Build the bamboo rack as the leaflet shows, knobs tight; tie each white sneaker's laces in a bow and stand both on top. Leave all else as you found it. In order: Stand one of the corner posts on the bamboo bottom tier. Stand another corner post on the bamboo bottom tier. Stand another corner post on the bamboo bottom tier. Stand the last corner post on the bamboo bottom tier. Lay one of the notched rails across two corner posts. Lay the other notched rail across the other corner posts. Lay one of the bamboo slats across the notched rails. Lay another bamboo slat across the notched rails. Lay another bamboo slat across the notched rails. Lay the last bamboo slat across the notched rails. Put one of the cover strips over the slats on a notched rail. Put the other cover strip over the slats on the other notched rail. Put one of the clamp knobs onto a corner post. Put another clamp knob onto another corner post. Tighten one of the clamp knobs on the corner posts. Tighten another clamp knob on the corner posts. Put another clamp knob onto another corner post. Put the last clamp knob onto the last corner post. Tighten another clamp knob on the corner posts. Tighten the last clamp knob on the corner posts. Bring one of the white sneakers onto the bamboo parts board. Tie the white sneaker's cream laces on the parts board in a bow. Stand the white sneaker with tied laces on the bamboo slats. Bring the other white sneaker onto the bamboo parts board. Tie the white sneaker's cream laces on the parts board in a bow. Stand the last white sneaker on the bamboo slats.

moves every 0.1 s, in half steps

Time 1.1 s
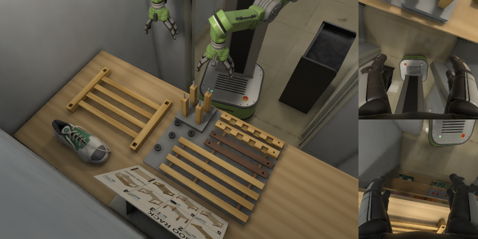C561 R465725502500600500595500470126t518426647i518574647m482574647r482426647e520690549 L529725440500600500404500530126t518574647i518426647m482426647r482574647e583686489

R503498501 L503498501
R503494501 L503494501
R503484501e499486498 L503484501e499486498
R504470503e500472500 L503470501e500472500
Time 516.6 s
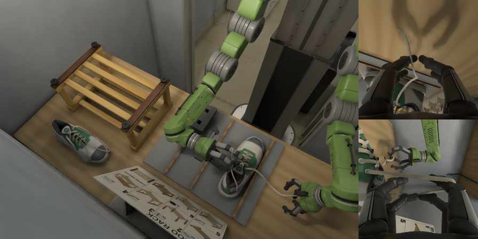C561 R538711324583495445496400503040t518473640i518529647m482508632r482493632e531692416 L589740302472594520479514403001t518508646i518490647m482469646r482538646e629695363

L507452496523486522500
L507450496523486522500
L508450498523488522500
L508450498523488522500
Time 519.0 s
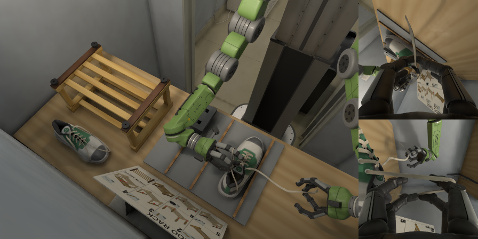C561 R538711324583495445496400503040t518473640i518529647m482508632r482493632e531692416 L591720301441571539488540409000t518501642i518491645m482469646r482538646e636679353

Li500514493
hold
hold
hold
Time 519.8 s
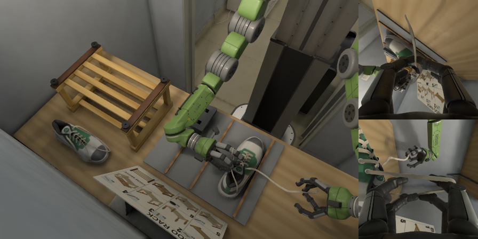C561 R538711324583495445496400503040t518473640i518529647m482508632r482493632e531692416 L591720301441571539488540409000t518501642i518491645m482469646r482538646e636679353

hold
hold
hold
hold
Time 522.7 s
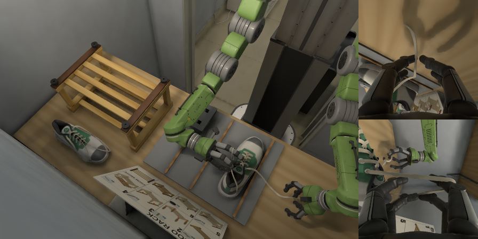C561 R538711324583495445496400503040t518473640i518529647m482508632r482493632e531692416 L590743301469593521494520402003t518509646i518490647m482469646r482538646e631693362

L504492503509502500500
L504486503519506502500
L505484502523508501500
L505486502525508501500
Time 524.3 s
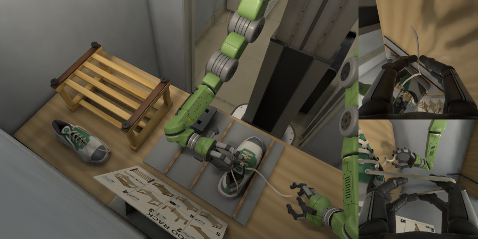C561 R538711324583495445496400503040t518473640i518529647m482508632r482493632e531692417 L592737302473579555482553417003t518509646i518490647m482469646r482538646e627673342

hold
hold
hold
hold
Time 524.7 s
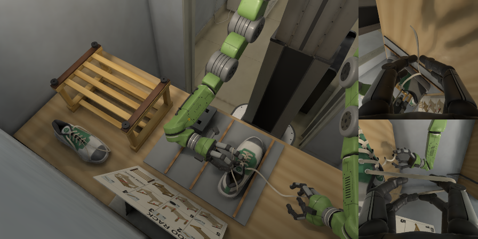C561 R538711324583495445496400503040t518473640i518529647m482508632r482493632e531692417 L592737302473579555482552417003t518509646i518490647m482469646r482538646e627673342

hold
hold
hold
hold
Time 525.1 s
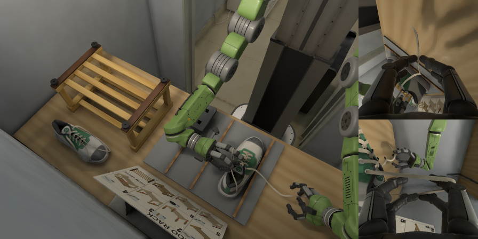C561 R538711323583495445496400503040t518473640i518529647m482508632r482493632e531692417 L592737302473579555483552417003t518509646i518490647m482469646r482538646e627673342

Lt500487493i500511494
hold
Li500510494
Li500510494
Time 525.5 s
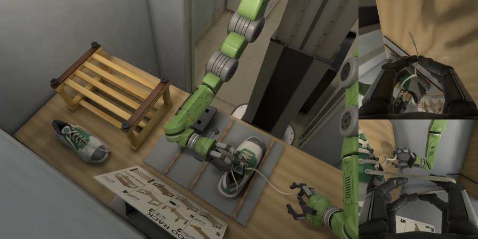C561 R538711324583495445496400503040t518473640i518529647m482508632r482493632e531692417 L592737302473579555483552417000t518504644i518492645m482469646r482538646e627673342

Li500511494
Li500512493
hold
hold
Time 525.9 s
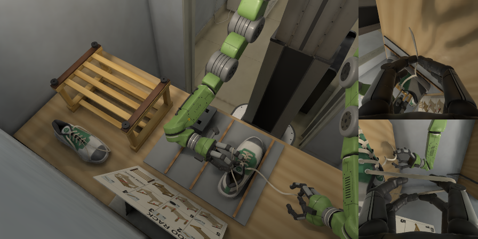C561 R538711324583495445496400503040t518473640i518529647m482508632r482493632e531692417 L592737302473579555483552417000t518504643i518492644m482469646r482538646e627673342

hold
hold
hold
L498478505508478498500
L496456509517454498500
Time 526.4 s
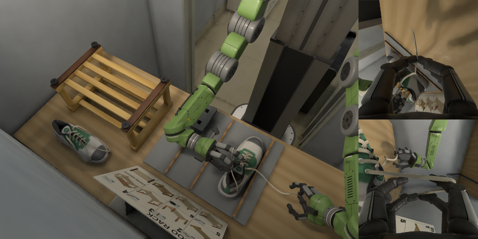C561 R538711323583495445496400503040t518473640i518529647m482508632r482493632e531692417 L592735302470578555488554417000t518503643i518492644m482469646r482538646e628672342

Re498500496 L495446512521442498500e525482523
Re498502496 L495444512521440498500e525490532
Re498502496 L495444512521438498500e526498541
Re498502496 L493444513524440499500e523498544
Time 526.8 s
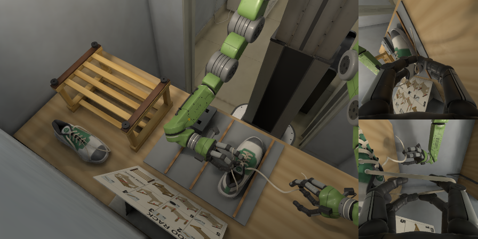C561 R538711324583495445496400503040t518473640i518529647m482508632r482493632e531693417 L590722304446570547528567431000t518503643i518492644m482469646r482538646e633670350

L493450513529444494500
L493456513535448489500e508490525
L492464515541452483500e504498516
L492468515544456482500e502500508
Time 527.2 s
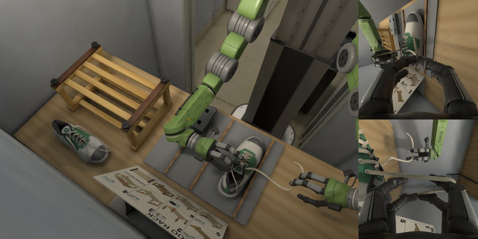C561 R538711324583495445496400503040t518473640i518529647m482508632r482493632e531693417 L588714306437565542552576461000t518503643i518492644m482469646r482538646e636668357

L494468514546460481500e500498504
Re499500498 L495468516548460480500e501496502
Re499502498 L495470516548460480500e500494504
L493470517548460480500e501496506
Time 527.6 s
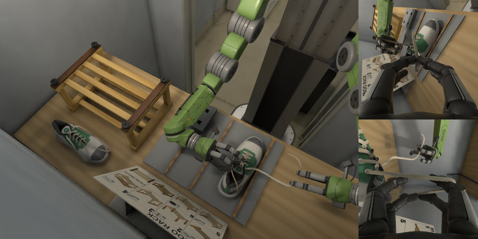C561 R538711323583495445496400503040t518473640i518529647m482508632r482493632e532694417 L587707309434561544569572504000t518503643i518492644m482469646r482538646e636668359

L490472519547460478500e498500510
L487472518544462475500e497504513
L485474519545460474500e496504513
L485474519545460474500e496506513
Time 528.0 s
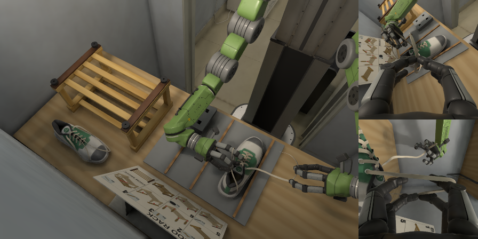C561 R538711324583495445496400503040t518473640i518529647m482508632r482493632e532694417 L584701313432558544572546551000t518503643i518492644m482469646r482538646e636668362

L483474520545460474500e497506513
Re499500498 L483476520545460474500e497508513
Re498494496 L482474518544460475500e497508511
Re498492496 L482474518544460475500e497510511
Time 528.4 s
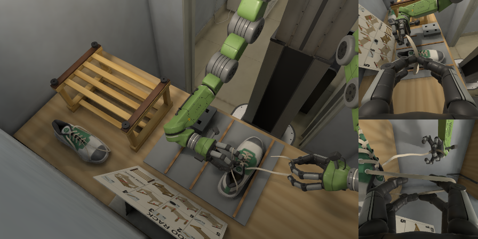C561 R538711324583495445496400503040t518473640i518529647m482508632r482493632e532694417 L580696317431558542559512580000t518503643i518492644m482469646r482538646e636670366

Re495478494 L474472516543458474500e493516508
L469472514542458472500e491516505
Re498494496 L466472513540458473500e490516503
Re499498498 L466472513540456473500e489516501
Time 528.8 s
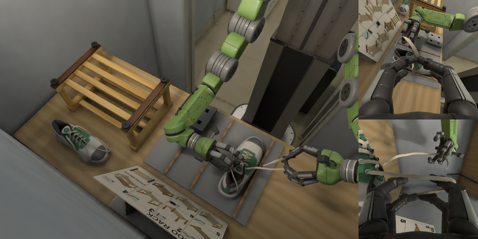C561 R538711324583495445496400503040t518473640i518529647m482508632r482493632e531692416 L573690319431561538530476592000t518503643i518492644m482469646r482538646e634673368

L464470509538456474500e489506501
Re498496496 L462472509537454472500e485502497
Re498494496 L457470504535454473500e481502490
L454470502535452473500e478494489
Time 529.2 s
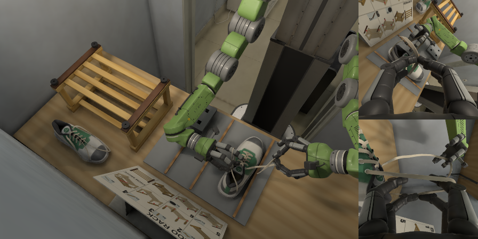C561 R538711324583495445496400503040t518473640i518529647m482508632r482493632e531692416 L566686320432565534497452588000t518503643i518492644m482469646r482538646e631674367

L455468501536454474500e478488489
L466470508536458483500e487492496
Re499498498 L500480531535472507500e513518520
Re499496498 L535490554532488531500e536544547
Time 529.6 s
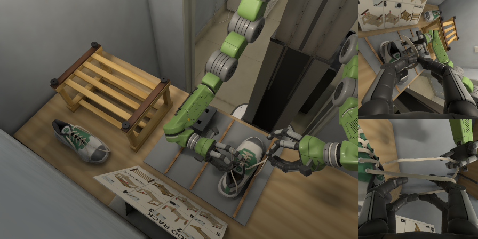C561 R537711323583495445496400503040t518473640i518529647m482508632r482493632e531691416 L559680322430564532469433567000t518503643i518492644m482469646r482538646e629673368

Re498496496 L543500566531500543500e539552559
L524504564529504543500
L481504555526508541500
L443502547523512540500
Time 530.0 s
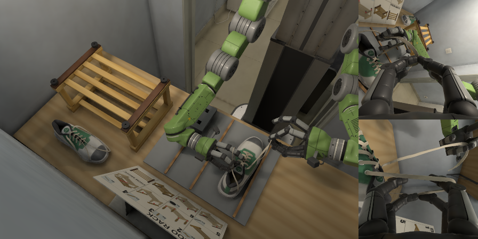C561 R538711324583495445496400503040t518473640i518529647m482508632r482493632e531691416 L561679336415530544495413549000t518503643i518492644m482469646r482538646e636682379

L425506546522514538500
L425512543520514539500
L437516539511512539500
L453516531498508539500
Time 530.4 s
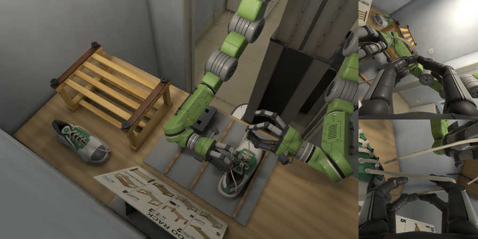C561 R537711323583495445496400503040t518473640i518529647m482508632r482493632e531691416 L547681345416501555524411538000t518503643i518492644m482469646r482538646e633688380

L481512519475504540500
L506510511457500538500
L521510510447498536500
L525516514444496536500
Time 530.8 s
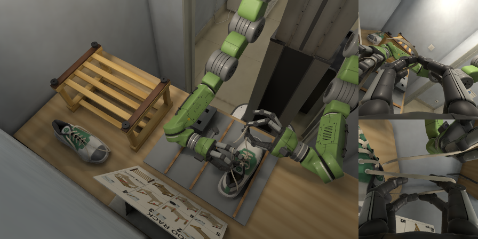C561 R538711324583495445496400503040t518473640i518529647m482508632r482493632e531691416 L548683347417495555545436562000t518503643i518492644m482469646r482538646e633692381

L523518515444496536500
L521520514444498536500
L520522512446498535500
L520524508446498535500
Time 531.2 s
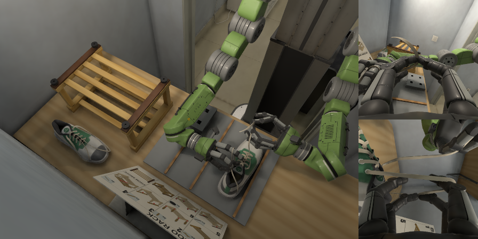C561 R538711324583495445496400503040t518473640i518529647m482508632r482493632e531691416 L552688350417495555555479581000t518503643i518492644m482469646r482538646e636695385

L518526504447498536500
L515526499445498537500
L513530495445498537500
L511530494447496536500
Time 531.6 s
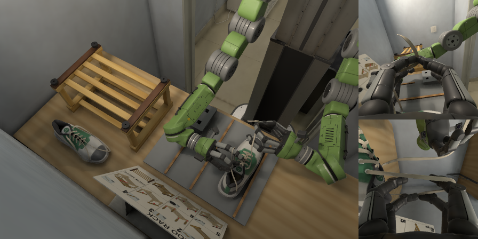C561 R538711324583495445496400503040t518473640i518529647m482508632r482493632e531691416 L555694349417493555552526581000t518503643i518492644m482469646r482538646e636698386

L510530493447496536500
L508530489447496536500
L504528487447496536500
L503528485446496535500
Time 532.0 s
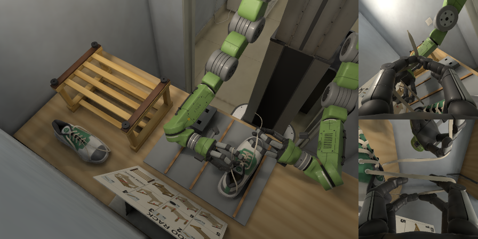C561 R538711324583495445496400503040t518473640i518529647m482508632r482493632e531691416 L556701346417491555536567565000t518503643i518492644m482469646r482538646e636701384

L502528483443496534500
L502528479443496534500
L501526477443496534500
L501524475444494531500
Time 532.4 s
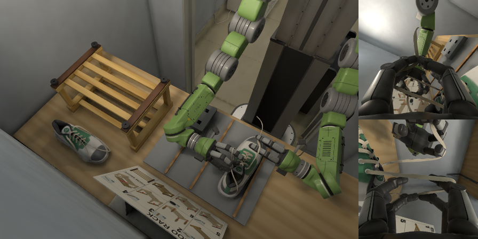C561 R538711324583495445496400503040t518473640i518529647m482508632r482493632e531691416 L556707341417493556513594532000t518503643i518492644m482469646r482538646e634702379

L498522474444494531500
L498518474448496529500
L499510485464498518500
hold
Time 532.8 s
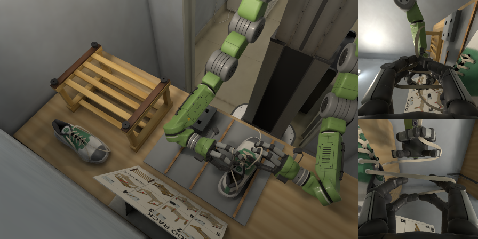C561 R538711323583495445496400503040t518473640i518529647m482508632r482493632e531691416 L556710336417495555496600504000t518503643i518492644m482469646r482538646e633703374

hold
hold
L501498502
hold
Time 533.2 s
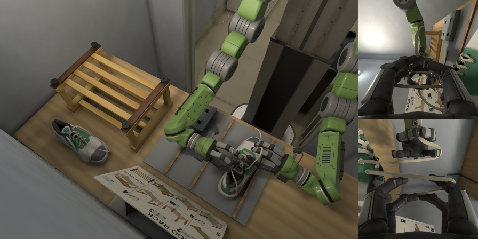C561 R538711324583495445496400503040t518473640i518529647m482508632r482493632e531691416 L556710336417495555496600502000t518503643i518492644m482469646r482538646e633703374

hold
hold
hold
hold
hold
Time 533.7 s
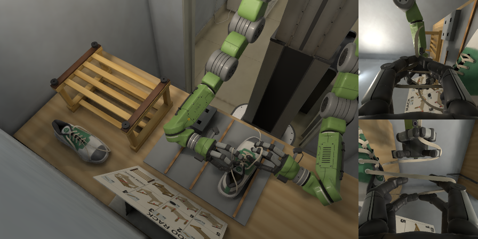C561 R538711324583495445496400503040t518473640i518529647m482508632r482493632e531691416 L556710336417495555496600502000t518503643i518492644m482469646r482538646e633703374

R501502506494500488500 L499506498506500512500e495492487
R504506512486500478500 L498512492514500522500
R511510521485500483500 L490516480516500519500
R518512531487502493500 L484516472514500509500
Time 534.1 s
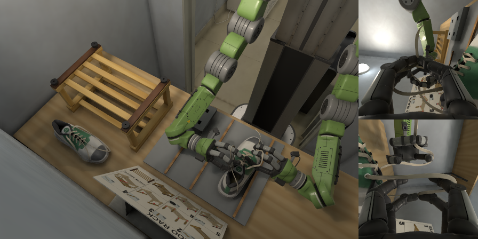C561 R538712326582482446486402511041t518473640i518530647m482508632r482493632e531692415 L555712334418482555485598511000t518503643i518492644m482469646r482538646e631702370

R522516534492502502500 L482516473506502499500
R519516528497500506500 L485516481501502493500
R511510517e509516513 L492510488500500491500e493492481
R504504507501500502500e503508505 Le497496495
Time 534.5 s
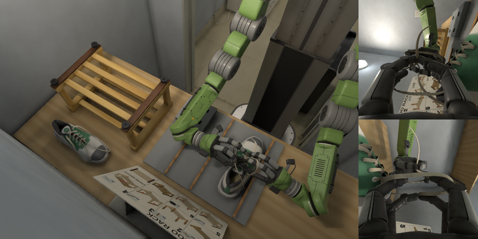C561 R542715331582482446488402514042t518473640i518530647m482508632r482493632e535696421 L551715329418482555488598514000t518503643i518492644m482469646r482538646e628700363

Re500500500
hold
hold
R501498502 Lm500487500r500493500
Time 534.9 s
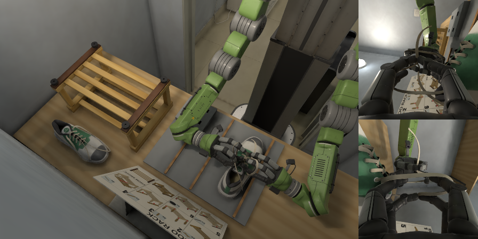C561 R542715331582483445488402514042t518473640i518530647m482508632r482493632e535696421 L551715329418483555489598514000t518503643i518492644m482469646r482538646e628700363

hold
hold
hold
hold
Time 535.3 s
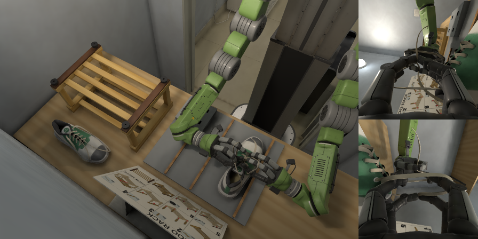C561 R542715331582483445488402514042t518473640i518530647m482508632r482493632e535696421 L551715329418483555489598514000t518503643i518492644m482459647r482531646e628700363

hold
hold
hold
hold
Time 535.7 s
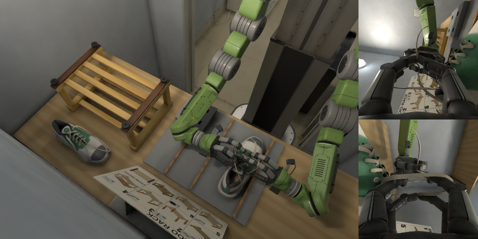C561 R542715331582483445488402514042t518473640i518530647m482508632r482493632e535696421 L551715329418483555489598514000t518503643i518492644m482459647r482531646e628700363

Ri500507500
Ri500514500
hold
hold
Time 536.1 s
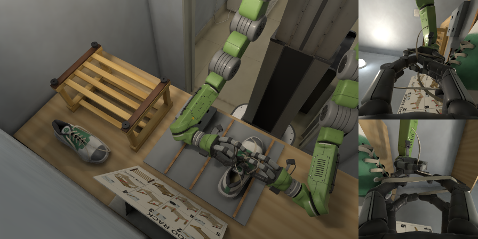C561 R542715331582483445488402514050t518473640i518539647m482508632r482493632e535696421 L551715329418483555489598514000t518503643i518492644m482459647r482531646e628700363

hold
hold
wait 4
R508498498505500506500 L495498507493500495500
R514498493509500513500 L488498511489500488500
